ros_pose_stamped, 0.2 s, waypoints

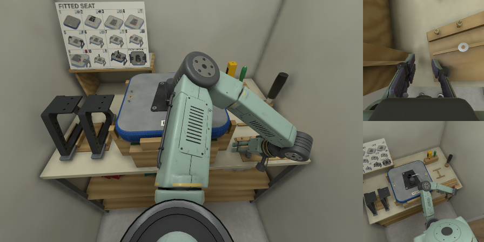R 577 -293 757, 50 28 -82, -16 -90 -40, 40. Base. Head -4 47. Camera 235 -5 1329, 68 -5 -73, -7 -100 0
pose: {position: {x: 0.5770, y: -0.2926, z: 0.7568}, orientation: {x: -0.946, y: 0.130, z: -0.238, w: 0.180}}
gripper: {position: 0.0398}
base: {forward: 0.0000, left: 0.0000, turn_left: 0.000}
head: {pan: -0.069, tilt: 0.820}

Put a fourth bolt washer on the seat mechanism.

pose: {position: {x: 0.5691, y: -0.2901, z: 0.7548}, orientation: {x: -0.946, y: 0.129, z: -0.237, w: 0.182}}
gripper: {position: 0.0399}
base: {forward: 0.0000, left: -0.0001, turn_left: 0.000}
